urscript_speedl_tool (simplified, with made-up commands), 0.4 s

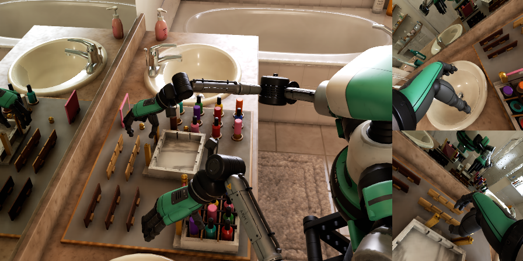R -179 853 1021, -16 99 1, -98 -16 7, 48, tips 15 15 124, 24 77 126, 6 80 125, -10 40 66, -22 39 60. L -52 766 587, 0 100 0, 100 0 5, 96, tips 15 12 123, 21 -106 124, 4 -106 125, -13 -107 122, -28 -104 102. Base. Camera 972, 0 64 77, 100 1 0

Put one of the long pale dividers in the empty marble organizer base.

right: speedl(in_tool([0.011, 0.053, 0.069, -0.05, 0.00, 0.06]), a=5)
right: rq_move(197)
right: set_thumb([0.000, 0.025, 0.000])
right: set_index([0.000, -0.021, 0.000])
right: set_middle([0.000, -0.022, 0.000])
right: set_ring([0.000, 0.000, 0.000])
right: set_little([0.000, 0.000, 0.000])
left: speedl(in_tool([0.000, 0.000, 0.000, 0.00, 0.00, 0.00]), a=5)
left: rq_move(0)
left: set_thumb([0.000, 0.000, 0.000])
left: set_index([0.000, 0.000, 0.000])
left: set_middle([0.000, 0.000, 0.000])
left: set_ring([0.000, 0.000, 0.000])
left: set_little([0.000, 0.000, 0.000])
set_base([0.000, 0.000, 0.000])
